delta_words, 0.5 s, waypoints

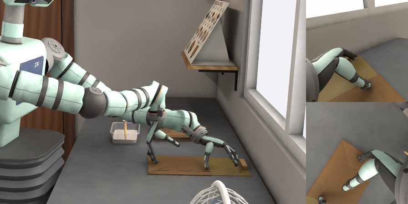R 59 556 1622, 65 74 -16, -72 67 18, 81, tips 13 -11 103, 18 89 104, 4 90 106. L 241 582 1587, 14 80 -59, -98 20 4, 81, tips 14 7 103, 18 -89 104, 3 -90 105. Base. Camera 606, 1 23 97, 100 -3 0

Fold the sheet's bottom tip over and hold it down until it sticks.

R right 1 down 3 tipaway 0t500500500i500500500m500511497 L right 1 down 3 tipaway 0t496498500i500500500m500500500 B500500500
